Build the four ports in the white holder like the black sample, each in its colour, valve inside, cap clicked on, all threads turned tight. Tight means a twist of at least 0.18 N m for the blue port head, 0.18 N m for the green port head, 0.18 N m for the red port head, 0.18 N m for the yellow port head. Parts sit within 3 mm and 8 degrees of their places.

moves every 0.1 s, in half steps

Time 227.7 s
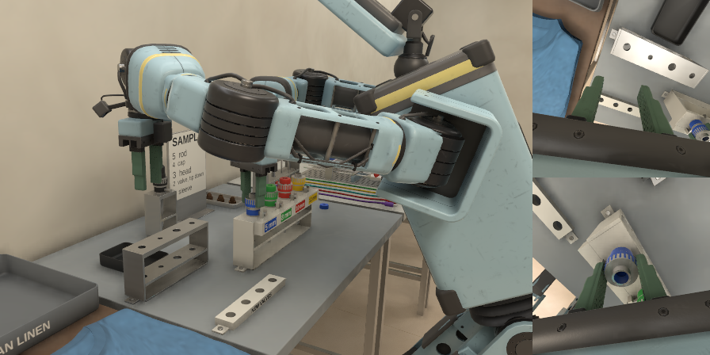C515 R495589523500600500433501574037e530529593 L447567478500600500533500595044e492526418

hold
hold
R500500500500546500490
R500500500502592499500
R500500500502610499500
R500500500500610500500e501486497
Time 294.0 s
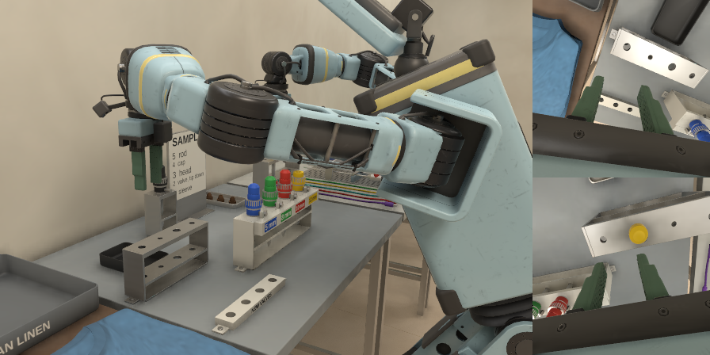C515 R508568619500600500547500588040e581518645 L447567478500600500533500595044e492526418

R493498547
R497498522
hold
R500500500
hold
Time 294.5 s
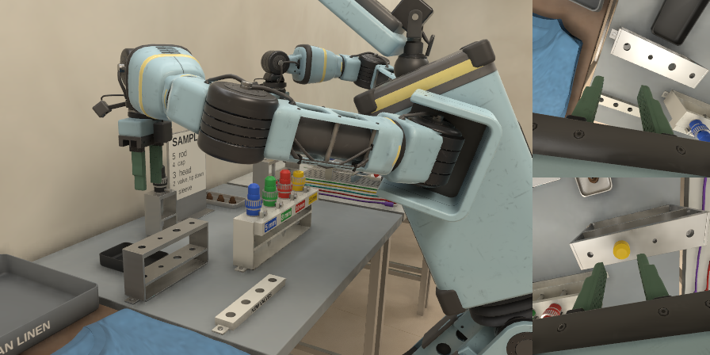C515 R507568626500600500547500588040e582519645 L447567478500600500533500595044e492526418

R499504498
R500516500
R500532500
R502548499e504514505
R502556499e504514505
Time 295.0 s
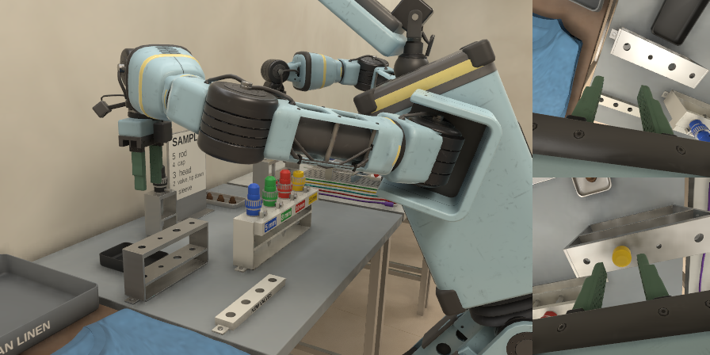C515 R507575626500600500547500588040e582521646 L447567478500600500533500595044e492526418

R502552499
R500538500
R500520500
R500506500
hold
R500500500500500500480
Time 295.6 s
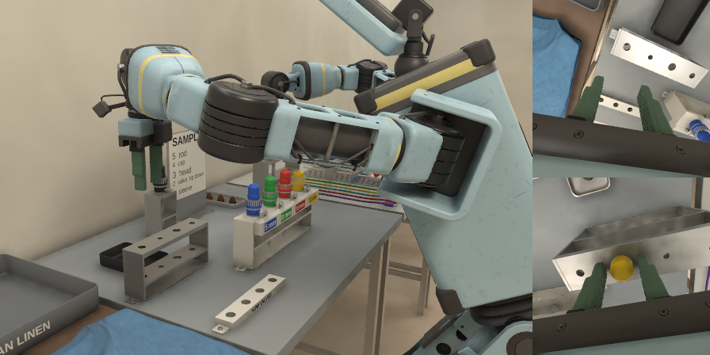C515 R507582626500600500547500588040e582524647 L447567478500600500533500595044e492526418

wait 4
R500498500500500500493
hold
hold
R500500500
R500498500
R500486500
